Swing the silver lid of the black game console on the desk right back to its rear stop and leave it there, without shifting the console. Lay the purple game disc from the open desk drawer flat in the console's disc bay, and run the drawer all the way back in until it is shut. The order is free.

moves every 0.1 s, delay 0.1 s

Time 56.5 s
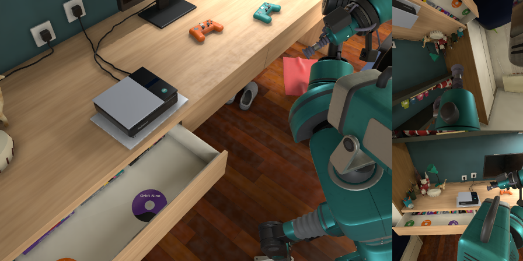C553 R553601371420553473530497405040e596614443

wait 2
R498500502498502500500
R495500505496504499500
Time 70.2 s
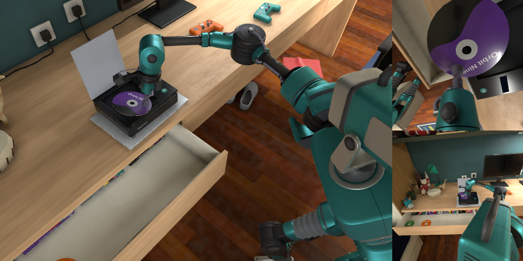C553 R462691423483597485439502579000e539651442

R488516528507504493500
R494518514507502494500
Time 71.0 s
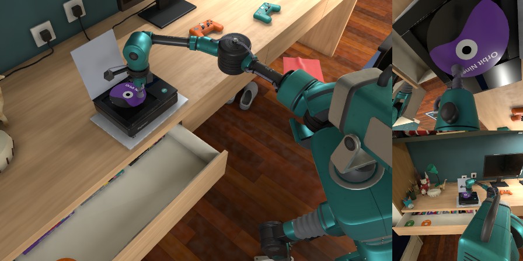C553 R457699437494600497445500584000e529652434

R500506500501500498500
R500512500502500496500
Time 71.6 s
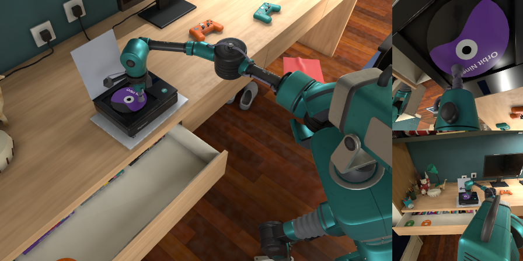C553 R457704437500600500445500584000e527654431

hold
hold
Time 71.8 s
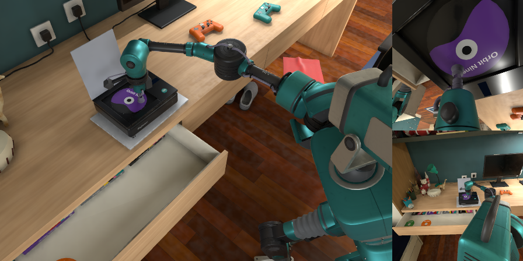C553 R457705437500600500445500584000e526655431

R500502500500500500530
R500501500
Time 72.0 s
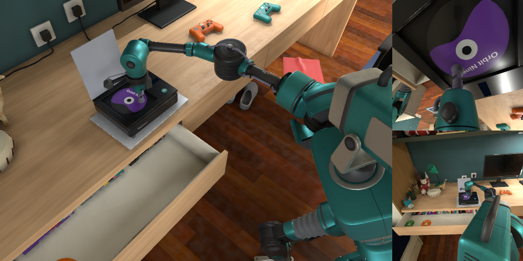C553 R457705437500600500445500584000e526655431

hold
hold
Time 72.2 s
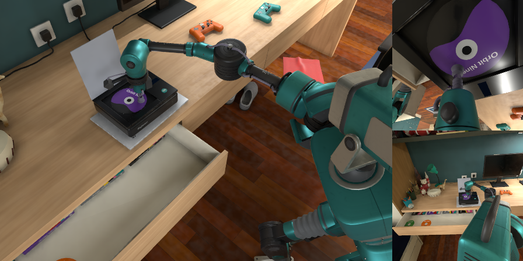C553 R457705437500600500445500584040e526655431

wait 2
R500497500
R501491499500501501500
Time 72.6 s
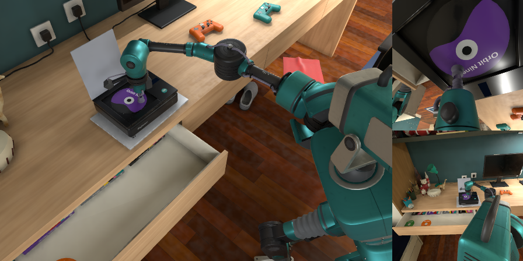C553 R457705437500600500445500584040e526655431

R503481497500504502500
R506469493501506503500
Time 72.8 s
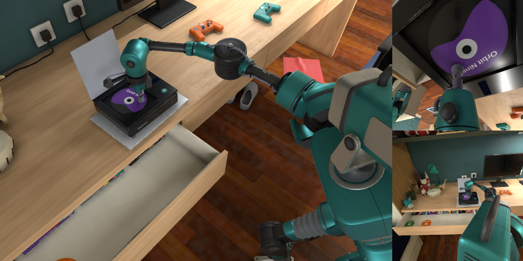C553 R457703437499600500446500584040e527654431

R509471480501510506500e518481517
R515486460501515509500
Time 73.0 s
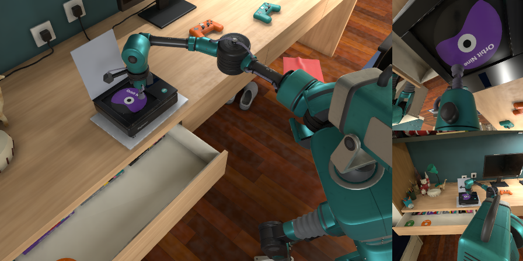C553 R458697435497600501450498586040e530651434

R519502447500518511500
R520511442500519512500
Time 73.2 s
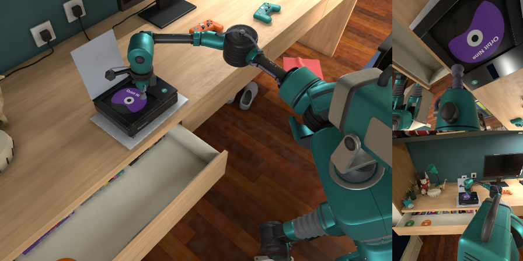C553 R461693427490599502460494591040e535647438

R520515441500520511500
R519516441500520511500
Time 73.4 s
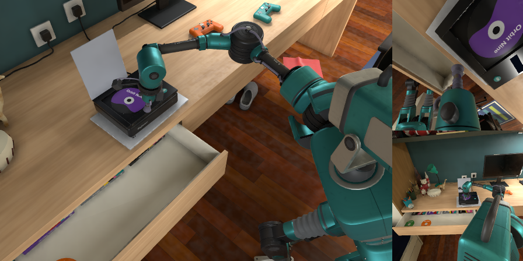C553 R466695414481598505474490596040e538648441

R519517441501520512500e485497488
R520517442501520512500e478495480
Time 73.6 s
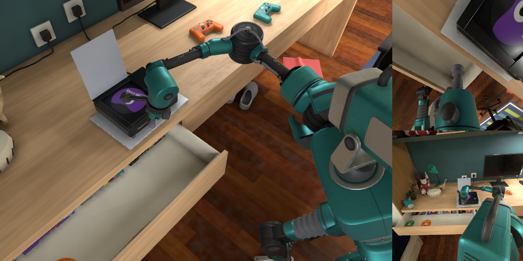C553 R470699401473596509490488599040e537648440

R520516441500520512500e471496472
R519516442500520512500
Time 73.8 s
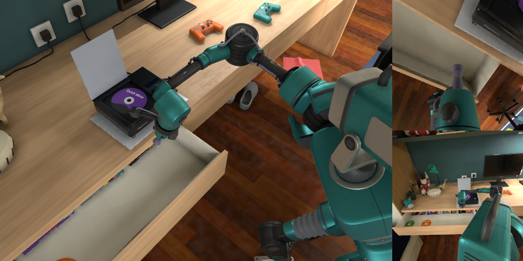C553 R474703389466593515506486599040e532647436

R519517442501520512500
R519517442501520511500
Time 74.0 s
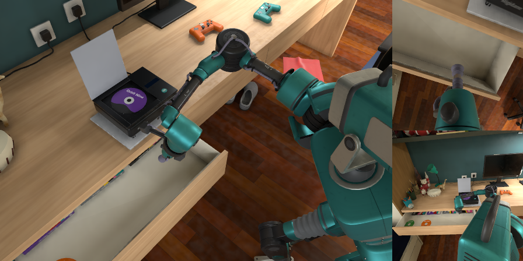C553 R479706376460589520521488597040e525646428

R519520444500520511500
R518528448500520512500e474520433
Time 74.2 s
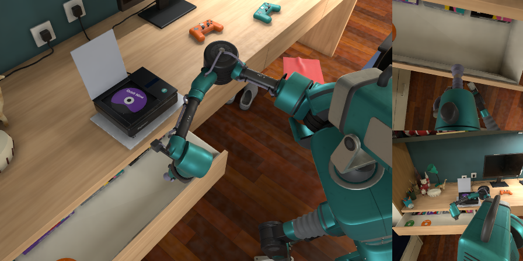C553 R483710363455585527537489592040e517649415

R514539460501518511500
R508550477501514509500
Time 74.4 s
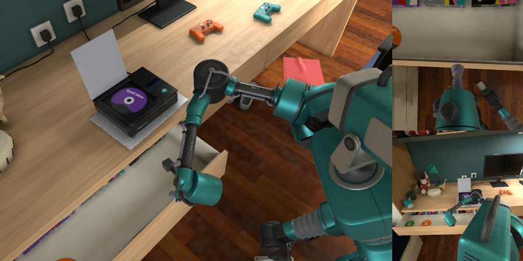C553 R487716351453581534551493586040e511653401

R503550491500511507500
R500542499500508505500
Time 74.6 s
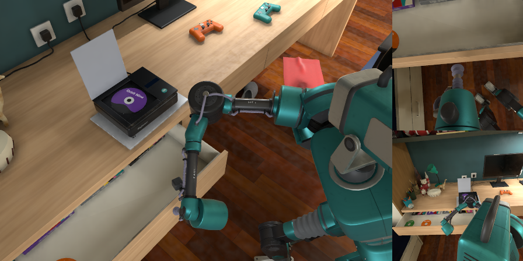C553 R489727345451577541561496579040e509661390

R495529505500505503500
R489516510500502502500
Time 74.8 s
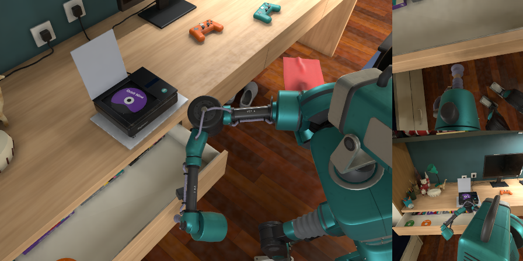C553 R489736345451575544566499575040e510668386

R488507511
R494503506
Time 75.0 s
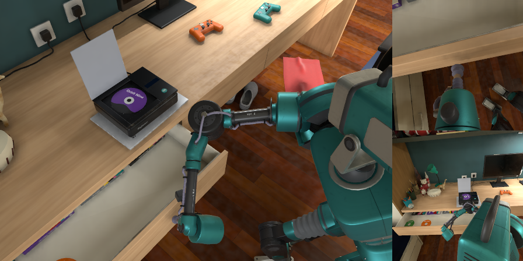C553 R487740347451574545567500574040e510670387

hold
hold
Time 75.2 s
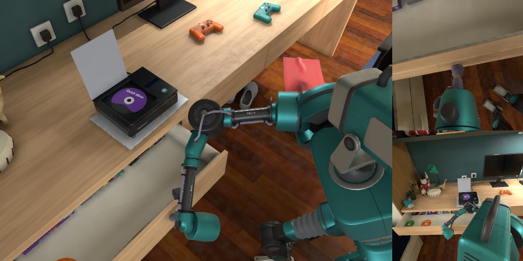C553 R485741348450574545567500574040e510670388

R493500507
R484500514501501501500
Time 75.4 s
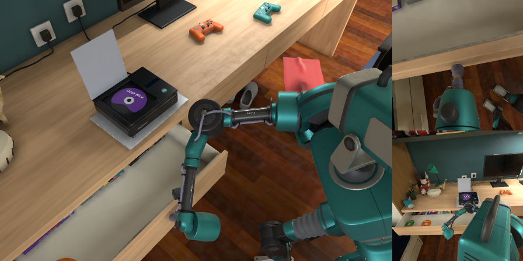C553 R485741348450574545567500574040e510671388

R475499523504501504500
R469500528506500506500
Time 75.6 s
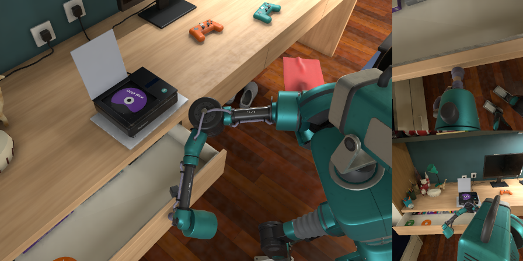C553 R482741351450574546568500574040e510670390

R465500533507500508500e500493508
R462500536507500508500
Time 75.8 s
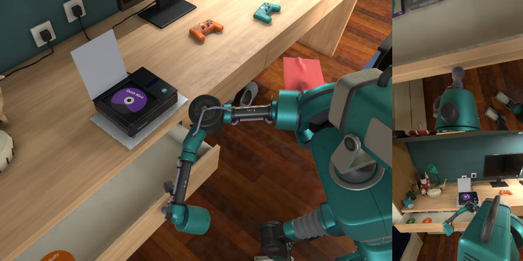C553 R476741357447569549568499574040e510669392

R461500537507500508500
R461500536507500508500
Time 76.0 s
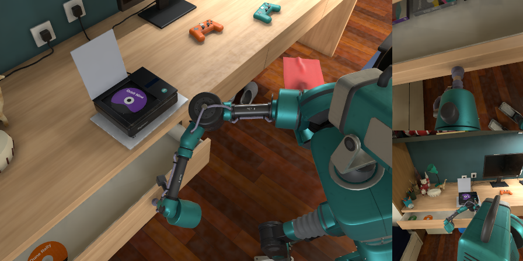C553 R468741364443563553568500574040e510668393

R462500535507500508500
R464499534507500508500
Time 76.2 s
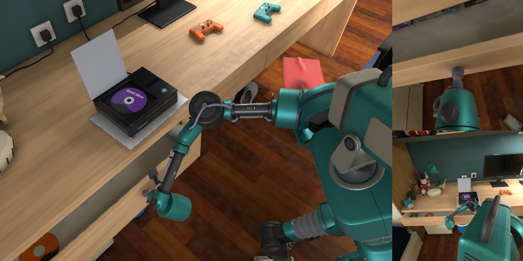C553 R460741372440557556568500574040e511669394

R469499529506500507500
R475499524505500506500
